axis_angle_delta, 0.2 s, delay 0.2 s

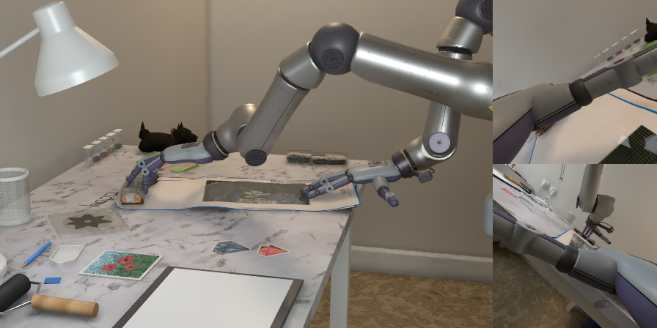R 413 237 698, 27 24 -93, 69 63 36, 106, tips 134 1 35, 32 151 115, 6 162 119, -21 152 115. L 709 496 743, 31 14 -94, -76 -56 -33, 106, tips 134 -2 35, 28 -107 139, 6 -144 130, -16 -101 134. Camera -645 1591 1284, 69 -68 -26, -70 -71 0

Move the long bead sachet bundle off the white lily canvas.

right position: -0.2 -0.2 -0.4; rotation: -0.64 0.76 -0.09 1.3; thumb: 0.0 0.0 0.0; index: 0.0 -0.2 0.2; middle: 0.0 -0.4 0.4; ring: 0.0 -0.1 0.1
left position: 0.8 0.6 0.0; rotation: 0.05 0.27 0.96 1.4; gripper: 10.5; thumb: -0.1 0.1 0.0; index: 0.0 -0.1 0.0; middle: 0.0 0.2 0.1; ring: 0.0 -0.2 0.0
